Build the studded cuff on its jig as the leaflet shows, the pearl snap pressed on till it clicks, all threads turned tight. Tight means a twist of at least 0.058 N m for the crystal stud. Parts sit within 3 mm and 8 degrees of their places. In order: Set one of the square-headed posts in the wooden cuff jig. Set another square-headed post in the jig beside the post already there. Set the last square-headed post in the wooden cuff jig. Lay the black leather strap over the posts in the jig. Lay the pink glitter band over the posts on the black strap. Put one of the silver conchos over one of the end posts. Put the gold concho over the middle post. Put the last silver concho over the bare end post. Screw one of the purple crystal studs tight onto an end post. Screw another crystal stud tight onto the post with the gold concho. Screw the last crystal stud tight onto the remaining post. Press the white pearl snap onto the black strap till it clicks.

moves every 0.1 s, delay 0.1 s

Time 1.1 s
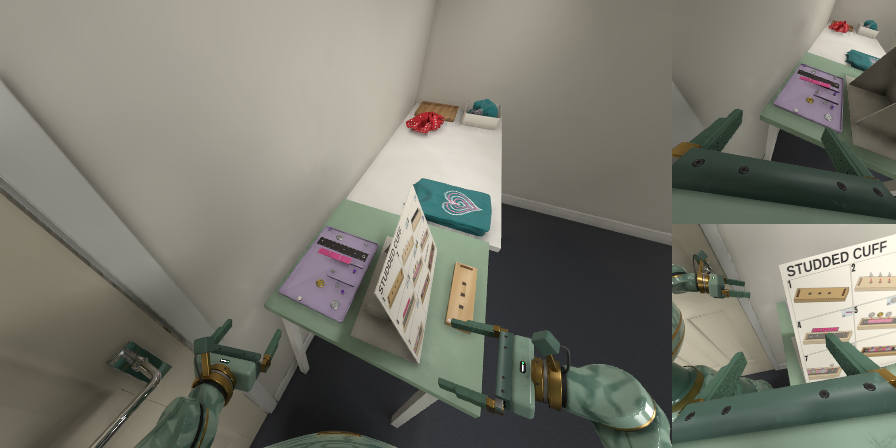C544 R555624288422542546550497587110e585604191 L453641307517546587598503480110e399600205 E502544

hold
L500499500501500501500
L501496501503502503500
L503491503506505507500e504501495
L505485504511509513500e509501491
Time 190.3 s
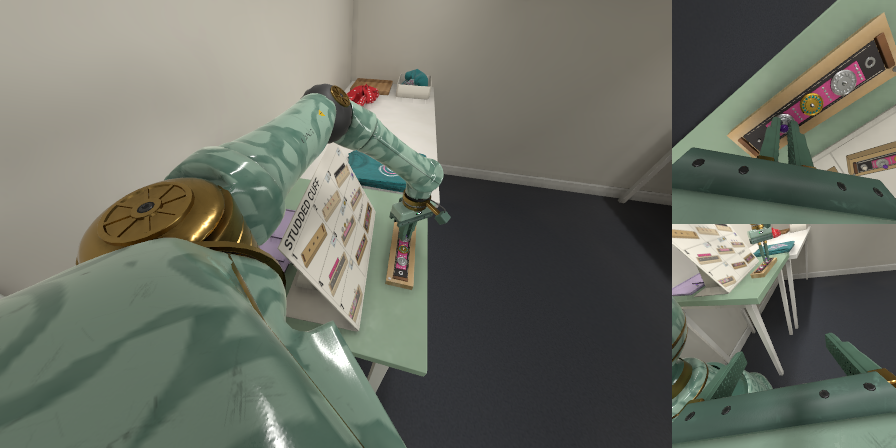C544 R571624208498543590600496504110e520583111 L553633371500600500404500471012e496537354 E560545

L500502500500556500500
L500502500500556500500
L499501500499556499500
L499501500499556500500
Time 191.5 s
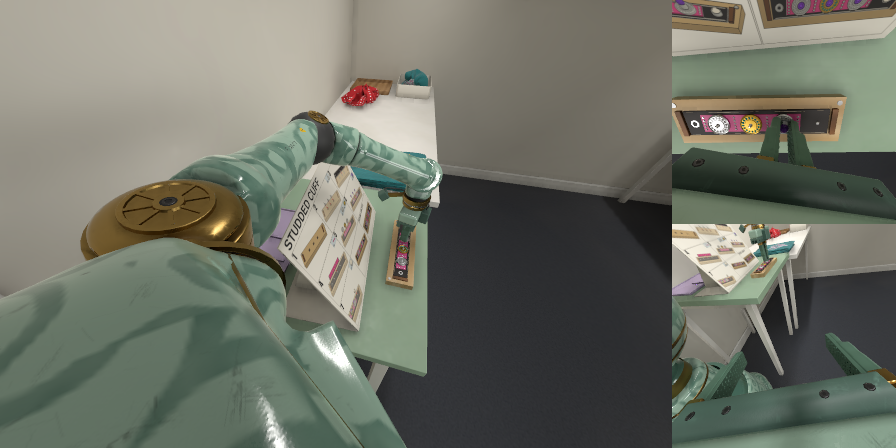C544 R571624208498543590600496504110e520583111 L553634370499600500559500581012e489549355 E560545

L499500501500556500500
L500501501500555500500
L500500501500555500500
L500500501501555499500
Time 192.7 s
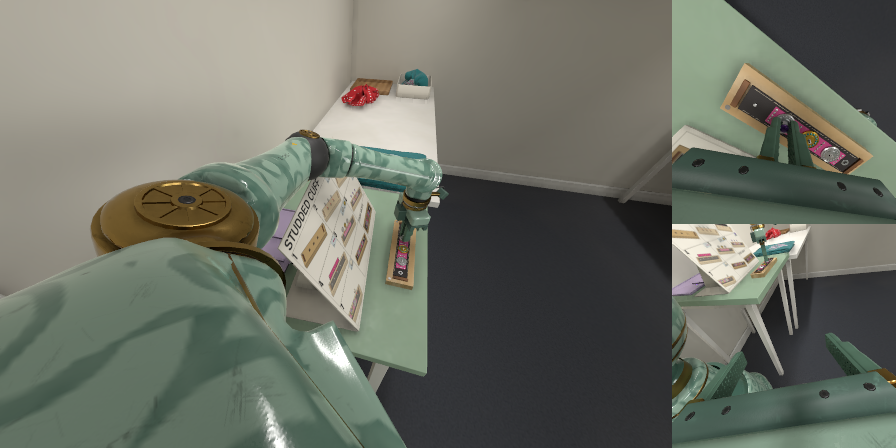C544 R571624208498543590600496504110e520583111 L553634370499600500504500400012e486557354 E560545

hold
hold
hold
Le503493501
Le505487502
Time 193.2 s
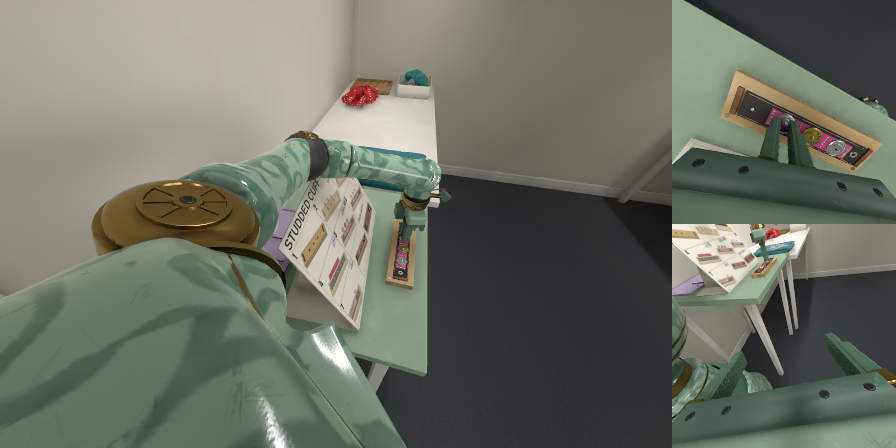C544 R571624208498543590600496504110e520583111 L553634370500600500497500400012e486557354 E560545

Le505485502
L500501500e507484502
Le508484502
Le508485501
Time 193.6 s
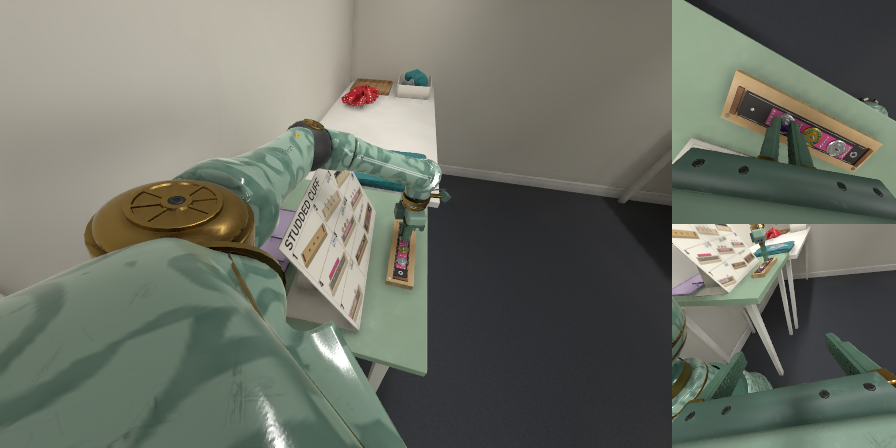C544 R571625208498543590600496504110e521583111 L553634370500600500497500400012e488551355 E560545

Le508487500
hold
hold
L500501500500500500510
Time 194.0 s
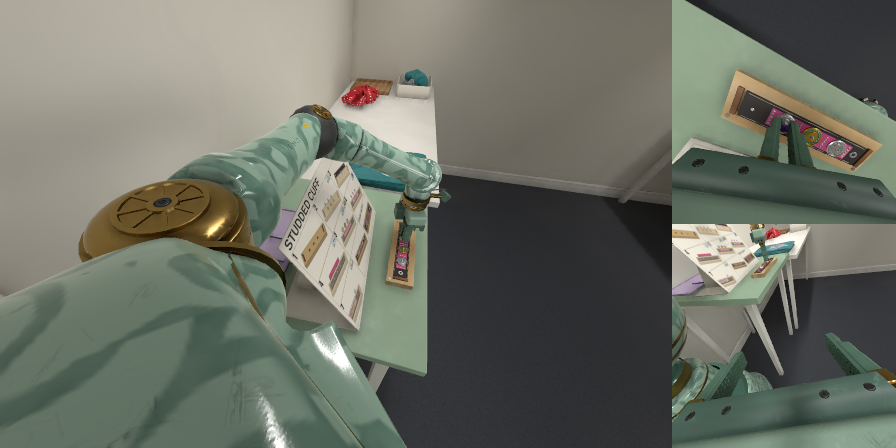C544 R571624208498543590600496504110e521583111 L553634370500600500497500400012e491546355 E560545

L500500500500500500508
hold
L500499500500483500500
L500499500500461500500
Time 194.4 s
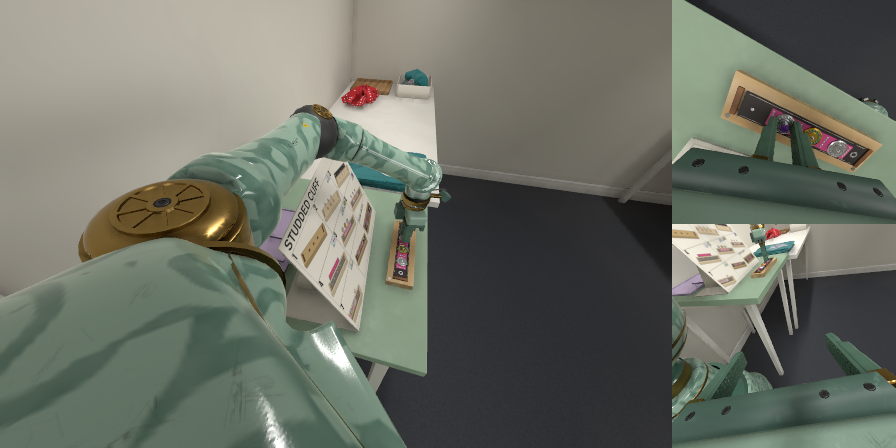C544 R571624208498543590600496504110e520583111 L553634370500600500497500400020e490546355 E560545

L500499500500448500500
L500499500500445500500
L500499500500445500500
L500500499499445500500
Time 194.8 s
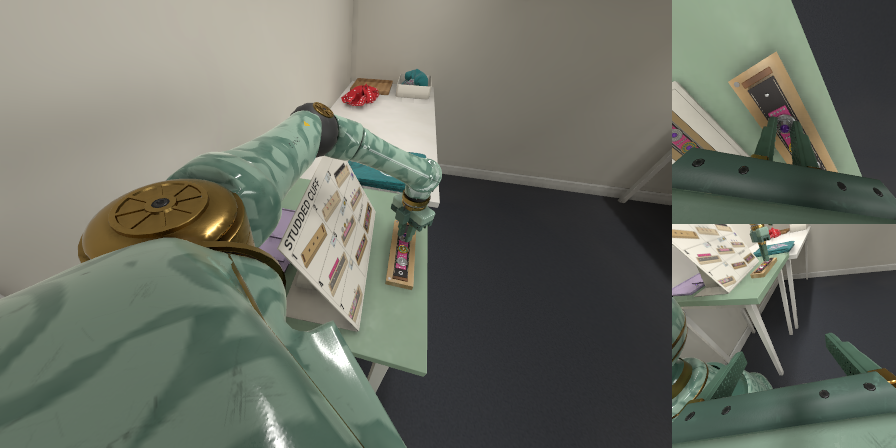C544 R571624208498543590600496504110e520583111 L553634370500600500561500421020e491545355 E560545

L500500499499445500500
L500499500500445501500
L500499500500444501500
L500500500500445500500
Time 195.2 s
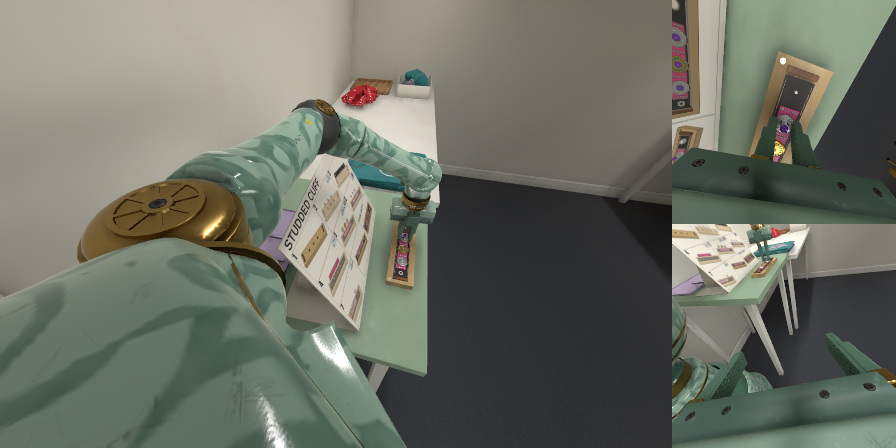C544 R571624208498543590600496504110e520583111 L553634370500600500600500493020e492543355 E560545

L499500499500446500500
L500499499500446500500
L500499500500444500500
L500500500500445500500
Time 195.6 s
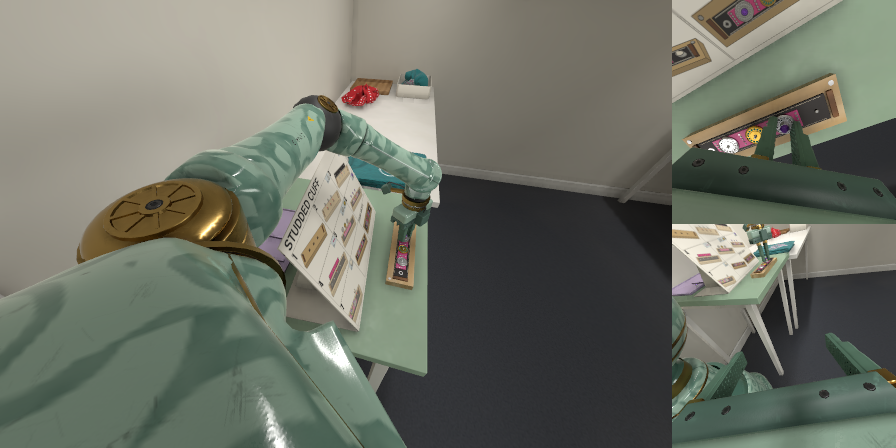C544 R571624208498543590600496504110e520583111 L553634370501600500573499569020e492542355 E560545

L500500500499444500500
L499500500499444500500
L499500500500445501500
L500500500500445501500
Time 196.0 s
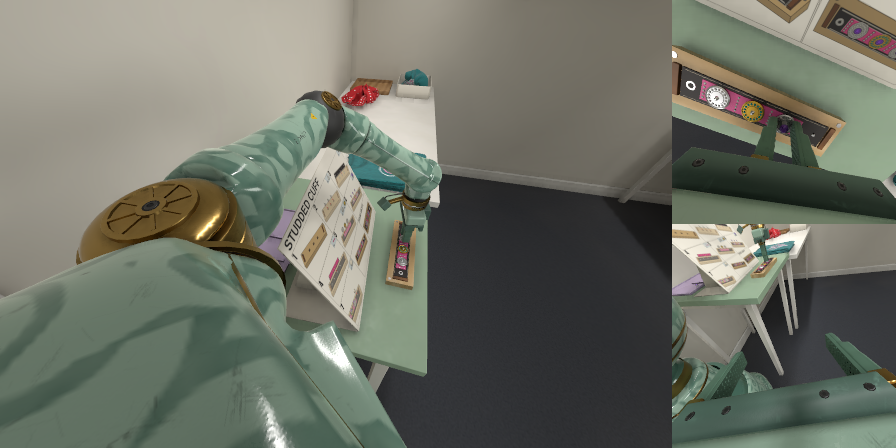C544 R571624208498543590600496504110e520583111 L553634370501600500498500600020e494540355 E560545

L500499500500445500500
L499500500500444500500
L500500499500445500500
L500499500500445500500
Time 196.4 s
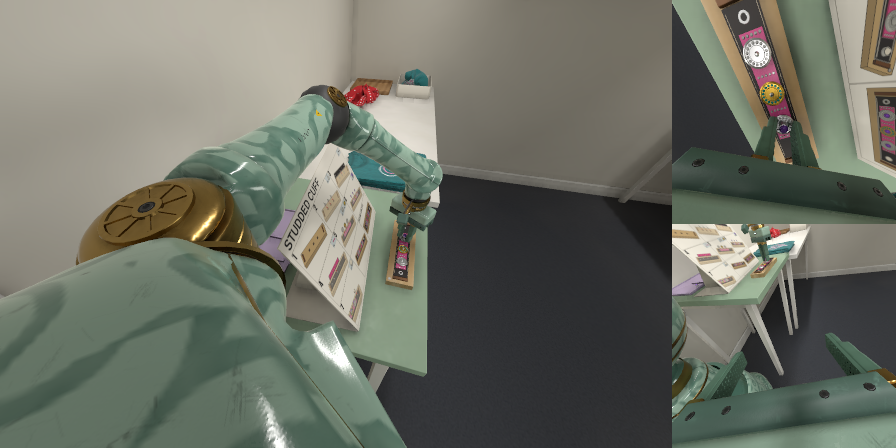C544 R571624208498543590600496504110e520583111 L553634370500600501425499566020e496537354 E560545

L500500500500445500500
L499500500499445500500
L499500499500444500500
L500500500500445500500
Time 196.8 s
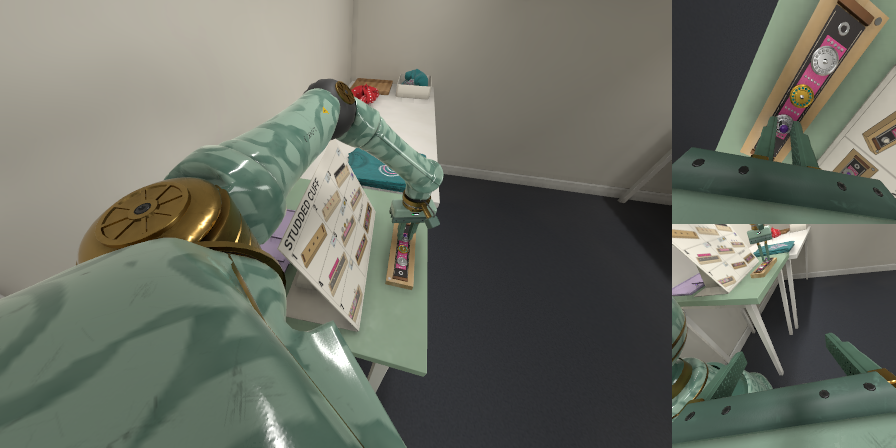C544 R571624208498543590600496504110e520583111 L553634370500600500401500489020e498535353 E560545

L500500500500445500500
L499500500500446500480
L499500499500461500500
L499500499
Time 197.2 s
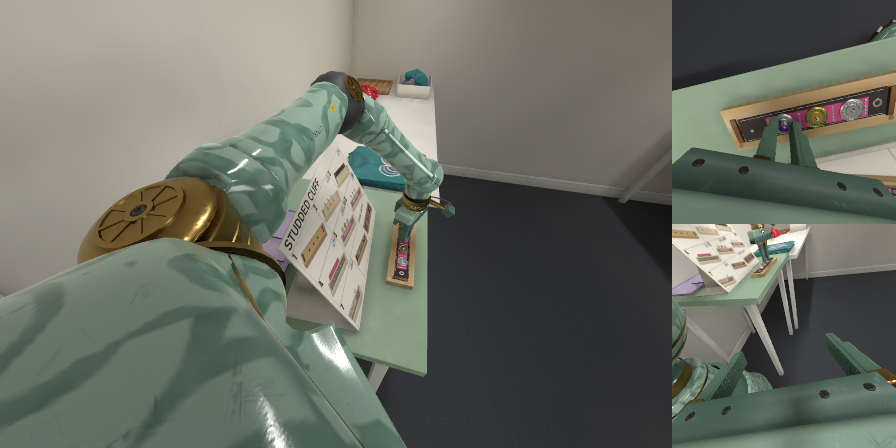C544 R571624208498543590600496504110e520583111 L553633371500600501441500419012e501532352 E560545

L500500500500497500500
hold
L500501500
L500502500
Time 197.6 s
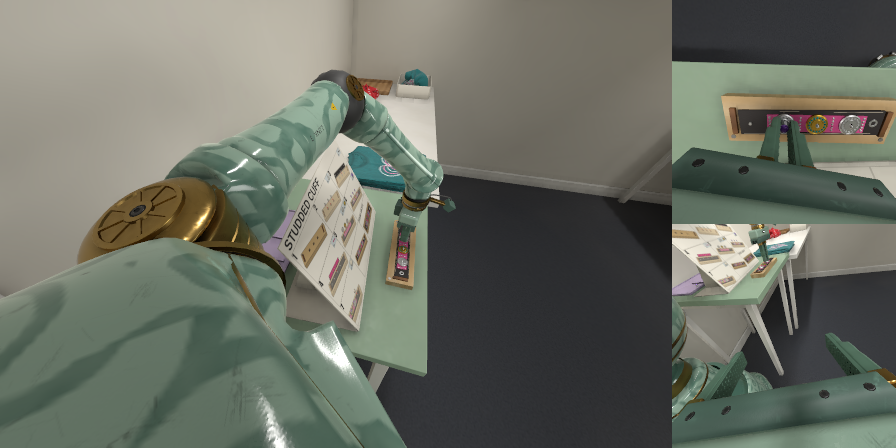C544 R571624208498543590600496504110e520583111 L553634371500600501454501411012e501532352 E560545

hold
L500503500500501500500
L500502500500517500500
L500502500500539500500
L499502500500552500500
L499501500500556500500
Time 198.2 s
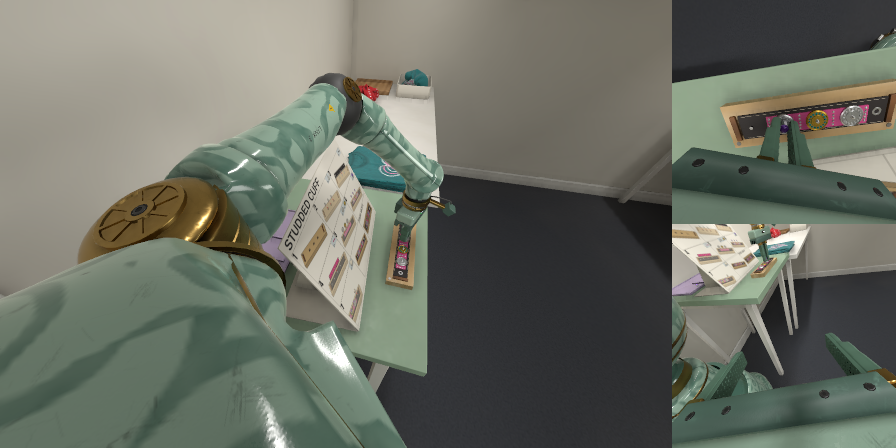C544 R571624208498543590600496504110e520583111 L553634371500600501432500427012e500534352 E560545

L499501500500556500500
L500501500500556500500
L500502500500556500500
L499502500500557500500
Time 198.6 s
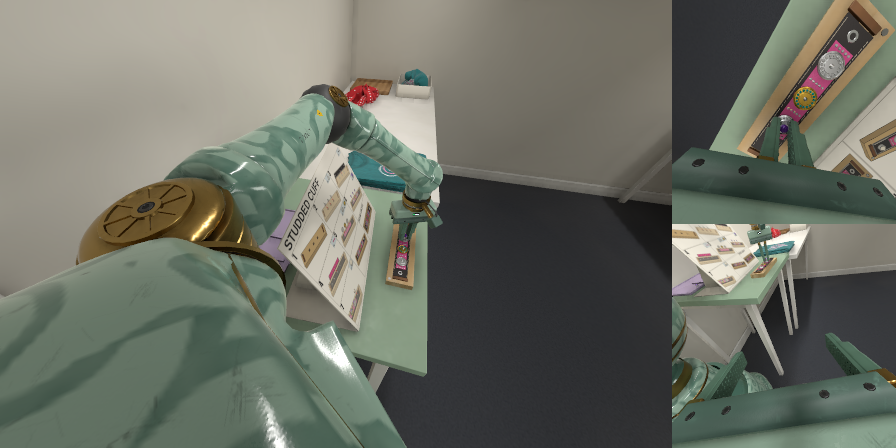C544 R571624208498543590600496504110e520583111 L553634370500600501400500501012e495538354 E560545

L499501500500556500500
L499501500500556500500
L500502500500556500500
L500502500501556500500
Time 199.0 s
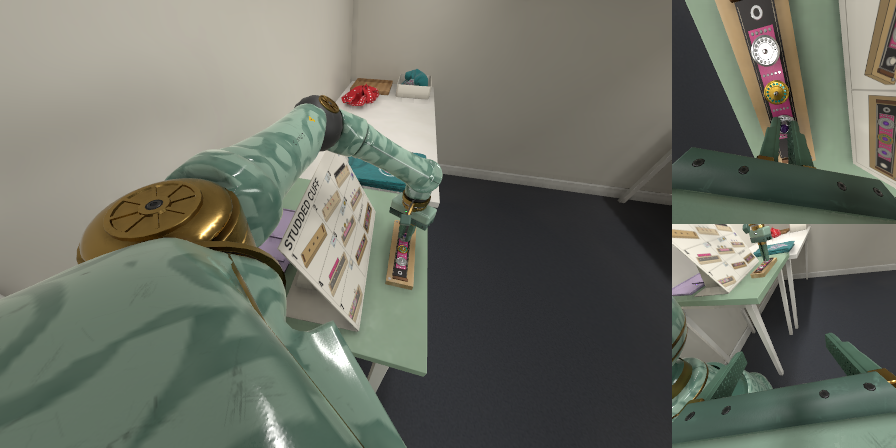C544 R571624208498543590600496504110e520583111 L553634370500600500434500575012e492542355 E560545

L500501500500556500500
L500501500500555500500
L500500500500556499500
L500500500500556499500
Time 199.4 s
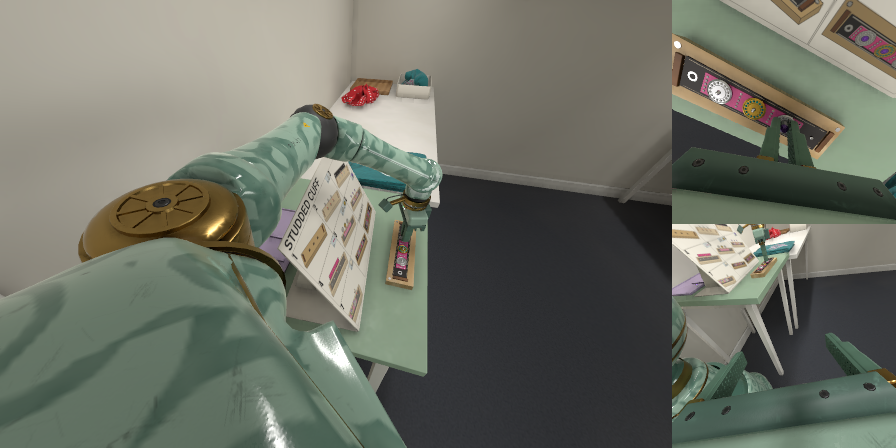C544 R571624208498543590600496504110e520583111 L553634370500600500511500599012e490546355 E560545

L500500501500555500500
L500500501501555500500
L500501500501555500500
L500501500500556499500
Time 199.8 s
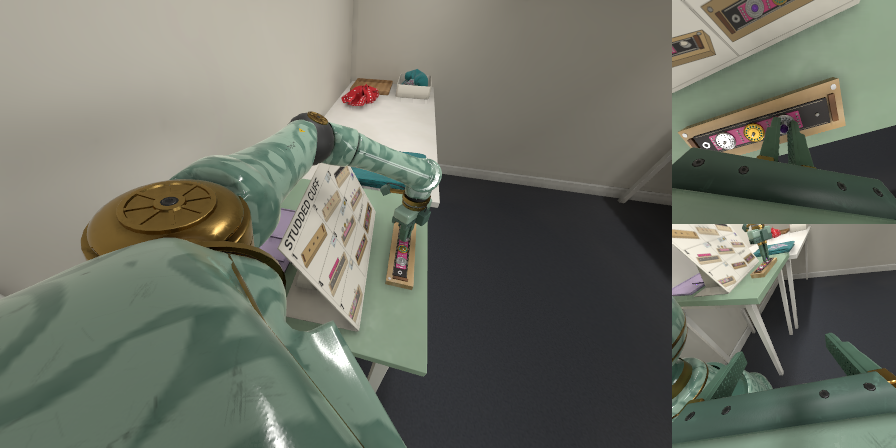C544 R571624208498543590600496504110e520583111 L553634370500600500581500559012e489549355 E560545

L500500501500556499500
L500500501500556500500
L500501501500555500500
L500501501500555499500
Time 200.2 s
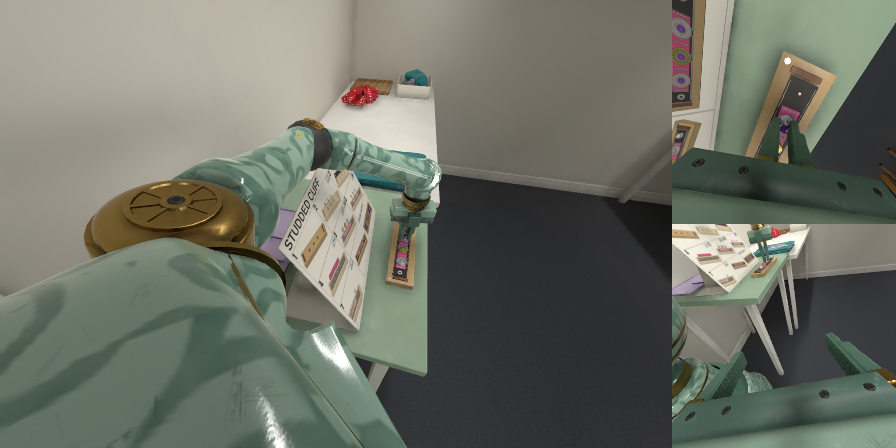C544 R571624208498543590600496504110e520583111 L553634370500600500598500479012e488552355 E560545

L500500501500555499500
L500500501500554500500
L500501501501555500500
L500501501501555499500
